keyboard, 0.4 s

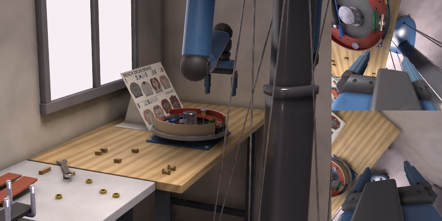R 522 321 2414, -18 91 39, 91 0 42, 94. L 210 408 2048, 0 100 1, 90 0 -43, 94. Base. Camera 1412, 0 23 97, 100 0 0

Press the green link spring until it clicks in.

L> d7 r8 s21
